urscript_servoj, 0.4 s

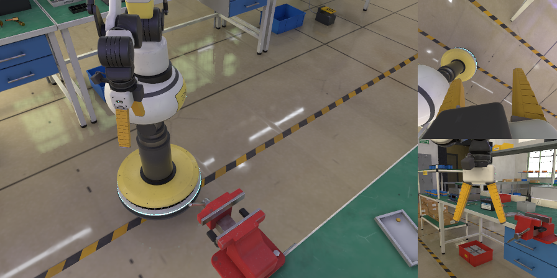R joints 80 9 134 0 90 -81, 98 -404 977, 0 0 -100, 0 -100 0, 111. Torso joints 110. Camera 401 -1038 1627, -8 70 -71, 99 14 2
servoj([1.4049, 0.1637, 2.3369, -0.0001, 1.5710, -1.4052])
rq_move(0)
set_torso([0.110])

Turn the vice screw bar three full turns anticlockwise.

servoj([1.4049, 0.1551, 2.3235, -0.0001, 1.5708, -1.4053])
set_torso([0.069])
